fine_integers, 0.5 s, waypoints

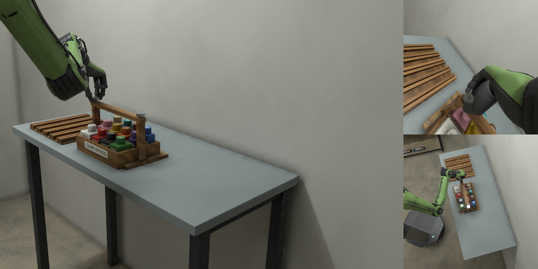R 477 -390 181, -5 -13 -99, 80 -59 4, 24, tips 15 23 125, 24 61 126, 6 61 126, -10 40 66. Base. Camera -1087 -492 557, 93 -18 -32, -17 -98 4
47710,-39042,18087,27216,13691,-1568,2352,1473,2268,12459,2423,6115,12551,628,6125,12571,-1020,3997,6573,0,0,0

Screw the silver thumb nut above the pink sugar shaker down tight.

47668,-38994,18001,27277,13582,-1571,367,1763,5356,11454,2156,4562,11963,538,4603,11863,-1020,3997,6273,8,-1,1
